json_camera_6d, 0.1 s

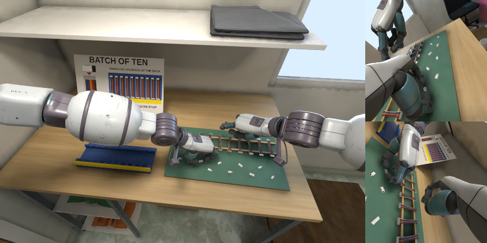R 235 50 700, 10 33 94, -80 -53 27, 0, tips 45 96 117, 41 136 150, 7 49 80. L 74 160 713, 6 67 74, -96 25 -15, 9, tips 24 -38 132, 26 -80 135, 9 -55 93. Base. Head 0 46. Camera 630, 0 -70 -72
{"right": {"position": [0.235, 0.050, 0.700], "rotation": [-0.591, 0.778, -0.214, -0.801, -0.533, 0.273], "gripper": 0.000, "thumb": [0.045, 0.096, 0.117], "index": [0.041, 0.136, 0.150], "middle": [0.007, 0.049, 0.080]}, "left": {"position": [0.074, 0.160, 0.713], "rotation": [0.287, 0.695, -0.659, -0.956, 0.253, -0.150], "gripper": 0.009, "thumb": [0.024, -0.038, 0.132], "index": [0.026, -0.080, 0.135], "middle": [0.009, -0.055, 0.093]}, "base": [0.000, 0.000, 0.000], "head": [-0.001, 0.798]}

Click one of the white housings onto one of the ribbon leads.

{"right": {"position": [0.235, 0.050, 0.701], "rotation": [-0.591, 0.777, -0.214, -0.801, -0.534, 0.273], "gripper": 0.000, "thumb": [0.045, 0.096, 0.117], "index": [0.041, 0.136, 0.150], "middle": [0.007, 0.049, 0.080]}, "left": {"position": [0.075, 0.161, 0.715], "rotation": [0.287, 0.696, -0.658, -0.956, 0.254, -0.149], "gripper": 0.005, "thumb": [0.024, -0.041, 0.133], "index": [0.027, -0.076, 0.135], "middle": [0.009, -0.054, 0.093]}, "base": [0.000, 0.000, 0.000], "head": [-0.001, 0.798]}
